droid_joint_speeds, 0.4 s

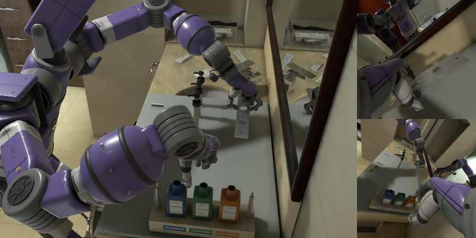R joints 116 59 -60 82 111 -92 -41, 520 -276 345, 0 0 -100, 34 94 0, 50, tips 15 14 124, 23 79 125, 7 79 126, -10 40 66. L joints 135 42 -117 91 71 -50 56, 637 189 194, 1 0 -100, -100 5 0, 23, tips 17 -20 107, 17 -72 107, 6 -45 63, -10 -42 56. Torso joints 413. Base. Camera 570 -843 921, -12 79 -60, 99 15 0

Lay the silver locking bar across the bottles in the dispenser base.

[0.00, 0.00, 0.00, 0.00, 0.00, 0.00, 0.00, 0.48, 0.000, 0.000, 0.000, 0.000, 0.000, 0.000, 0.000, 0.000, 0.000, 0.000, 0.000, 0.000, -0.03, -0.08, 0.17, 0.09, 0.26, 0.13, -0.63, 0.92, 0.000, 0.000, 0.000, 0.000, 0.000, 0.000, 0.000, 0.000, 0.000, 0.000, 0.000, 0.000, 0.000, 0.000, 0.000, 0.000]
